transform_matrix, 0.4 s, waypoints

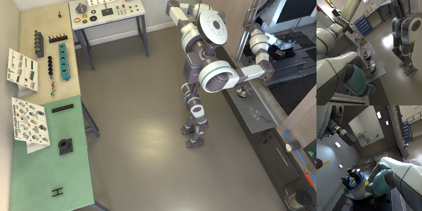R 805 183 310, 85 1 -52, 1 -100 0, 0, tips 22 49 153, 24 77 155, 9 55 81. L 372 419 214, 5 1 -100, -6 100 1, 19, tips 22 -31 153, 23 -85 155, 9 -55 93. Base. Camera -615 -1071 1805, 11 52 -84, 96 -28 -5
right matrix: 0.521 0.012 0.853 0.805 0.003 -1.000 0.012 0.183 0.854 -0.004 -0.521 0.310; gripper: 0.000; thumb: 0.022 0.049 0.153; index: 0.024 0.077 0.155; middle: 0.009 0.055 0.081
left matrix: -0.997 -0.062 0.049 0.372 -0.062 0.998 0.011 0.419 -0.050 0.008 -0.999 0.214; gripper: 0.019; thumb: 0.022 -0.031 0.153; index: 0.023 -0.085 0.155; middle: 0.009 -0.055 0.093
base: 0.000 0.000 0.000

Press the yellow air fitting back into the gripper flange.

right matrix: 0.515 0.012 0.857 0.808 0.008 -1.000 0.010 0.182 0.857 0.002 -0.515 0.304; thumb: 0.022 0.058 0.150; index: 0.024 0.068 0.152; middle: 0.009 0.055 0.079
left matrix: -0.997 -0.062 0.049 0.372 -0.061 0.998 0.011 0.419 -0.050 0.008 -0.999 0.214; index: 0.022 -0.085 0.154
